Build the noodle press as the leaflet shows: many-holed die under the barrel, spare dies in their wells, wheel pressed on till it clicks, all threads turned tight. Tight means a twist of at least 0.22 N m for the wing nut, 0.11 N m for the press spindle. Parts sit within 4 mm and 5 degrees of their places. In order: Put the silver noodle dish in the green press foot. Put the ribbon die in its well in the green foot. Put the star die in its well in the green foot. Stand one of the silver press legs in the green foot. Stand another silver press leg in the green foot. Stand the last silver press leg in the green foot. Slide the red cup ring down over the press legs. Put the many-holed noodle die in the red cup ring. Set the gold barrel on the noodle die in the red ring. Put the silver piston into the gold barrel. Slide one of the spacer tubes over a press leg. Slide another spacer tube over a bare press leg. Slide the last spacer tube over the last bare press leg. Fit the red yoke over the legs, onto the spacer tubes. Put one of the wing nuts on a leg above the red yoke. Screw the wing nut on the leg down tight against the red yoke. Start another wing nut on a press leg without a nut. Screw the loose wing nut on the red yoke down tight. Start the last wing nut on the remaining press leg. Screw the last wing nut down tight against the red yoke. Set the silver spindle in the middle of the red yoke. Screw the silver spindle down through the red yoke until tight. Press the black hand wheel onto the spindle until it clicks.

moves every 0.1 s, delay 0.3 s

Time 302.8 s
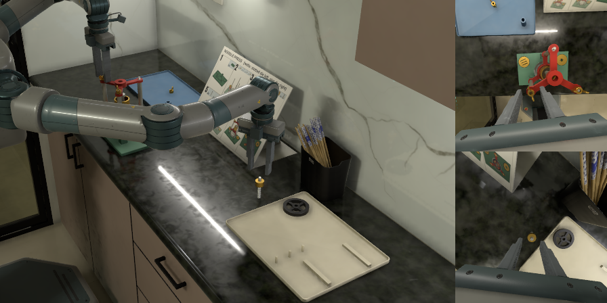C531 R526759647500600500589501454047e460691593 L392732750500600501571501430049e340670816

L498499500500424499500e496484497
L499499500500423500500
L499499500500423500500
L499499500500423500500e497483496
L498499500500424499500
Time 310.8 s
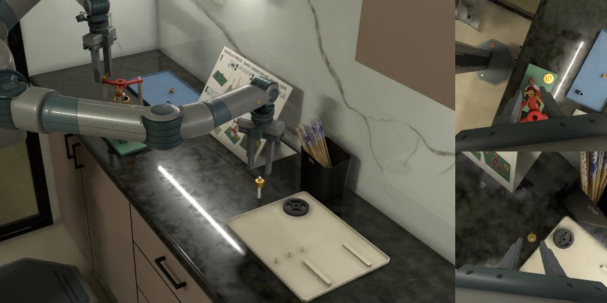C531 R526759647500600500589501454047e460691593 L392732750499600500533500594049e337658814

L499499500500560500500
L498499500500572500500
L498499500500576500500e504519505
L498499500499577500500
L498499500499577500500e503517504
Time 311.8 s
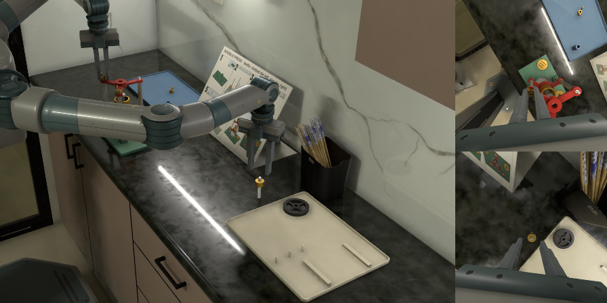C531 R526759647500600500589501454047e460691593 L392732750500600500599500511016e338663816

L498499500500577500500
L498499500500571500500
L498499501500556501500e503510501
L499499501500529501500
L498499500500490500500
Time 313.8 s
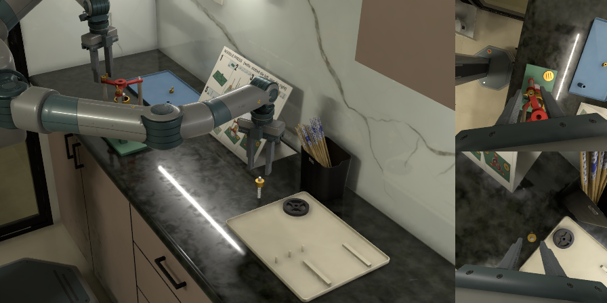C531 R526759647500600500589501454047e460691593 L392732750500600500547500588049e337659815

L499499500500482499500
hold
hold
hold
L498499500500513500460
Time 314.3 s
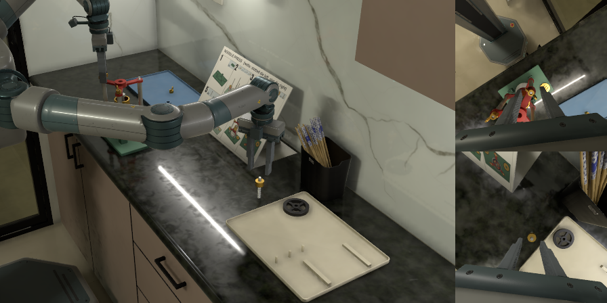C531 R526759647500600500589501454047e460691593 L392732750500600500483500599049e336654813

L498499500500526500460
L499500500500536500466e503509502
L499500500500539500500
L499500500500537500500
L499500500500534500500
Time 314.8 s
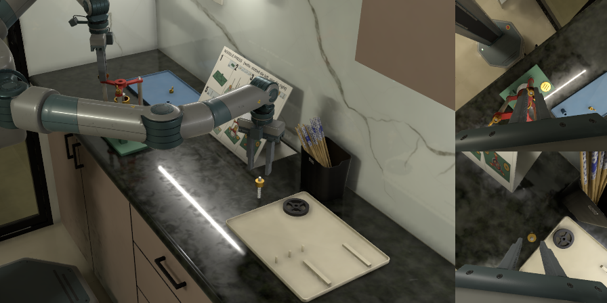C531 R526759647500600500589501454047e460691593 L392732750500600500499500600016e336654813

L499500500500531500500
L499500500500530500500
L499500500500525500500
L499500500500519500500
L499499500500493500500
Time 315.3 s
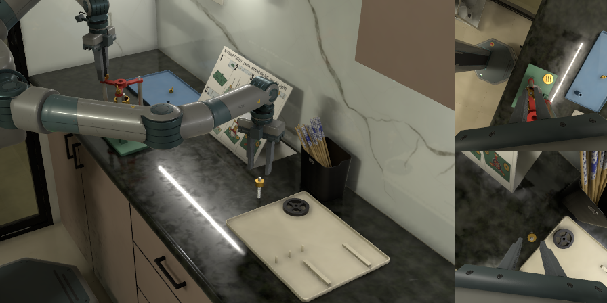C531 R526759647500600500589501454047e460691593 L392732750500600501545500589016e337658814

hold
hold
hold
hold
L498499500500498499515
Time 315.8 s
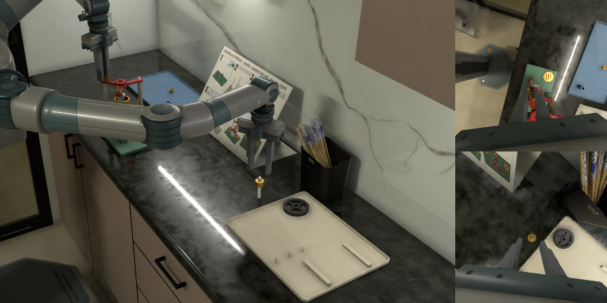C531 R526759647500600500589501454047e460691593 L392732750499600501552500585016e337659815

hold
hold
hold
L499496501500500500500
L499489501
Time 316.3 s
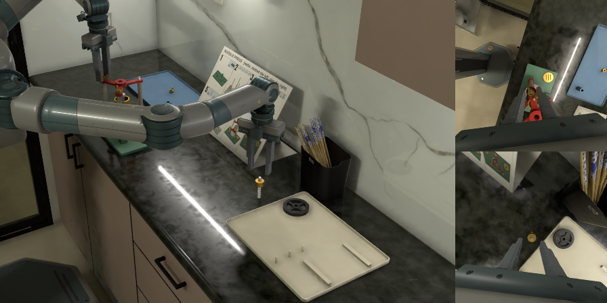C531 R526759647500600500589501454047e460691593 L392732750500600501550499587031e337659815

L499481501
L499473502500498500500
L504473510500493500500e493486498
L512480524500486500500e491491501
L522493539500478500500e492501504
L530507552500471500500e494511507
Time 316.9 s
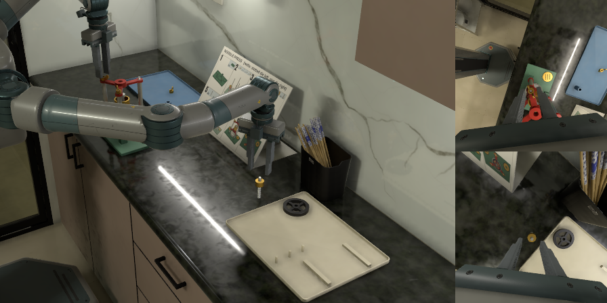C531 R526759647500600500589501454047e460691593 L392727751500600501549499587031e336657814

L534518559500467500503e496516508
L536524562500466499500
L535528562500466499500
L535530562501466499500
L535531562501466499500
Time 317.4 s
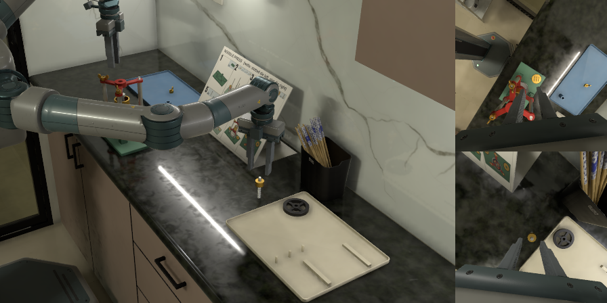C531 R526759647500600500589501454047e460691593 L401725765499600500521500598033e333657816

L536533561501466499500
L535534561501467499500
L535535560501467499503e523521494
L534536559501467499500
L534538559501466499500
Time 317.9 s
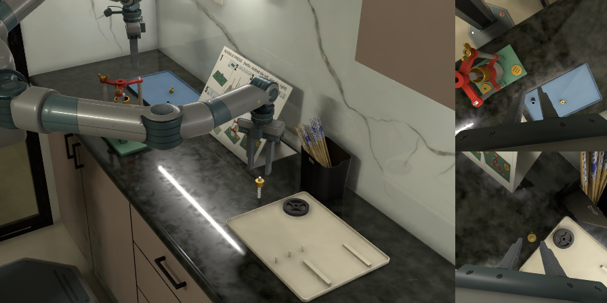C531 R526759647500600500589500454047e460691593 L416737790499600499474501597034e335665818

L534539558502466499500
L534541557502466499500
L531541552502469499500
L527541545501474499500
L520537534501481499500
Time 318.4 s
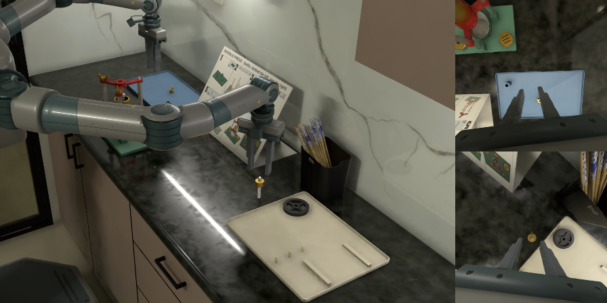C531 R526759647500600500589500454047e460691593 L430751814499600499433501574037e345675815

L512530522501487499500
L506522511
L502514504
L500509501501499499500
L499504500
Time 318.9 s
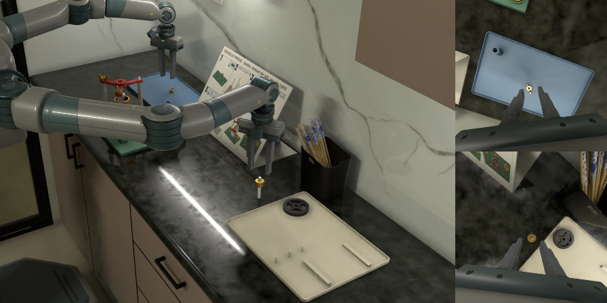C531 R526759647500600500589500454047e460691593 L440767831499600499412500547037e359688807

hold
L498501500
hold
hold
hold
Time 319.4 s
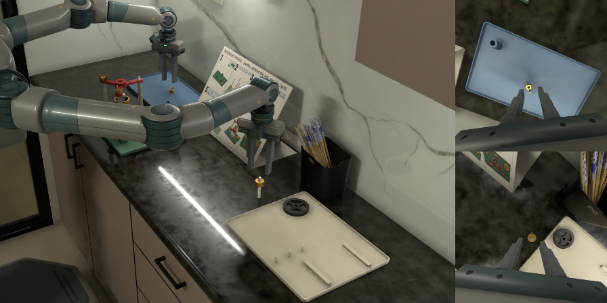C531 R526759647500600500589501454047e460691593 L441771832500600500411500545037e360690806

hold
hold
L498499499
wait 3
L499504498500501500494
L501511496500501500492
L502521495500502500500
L502528496
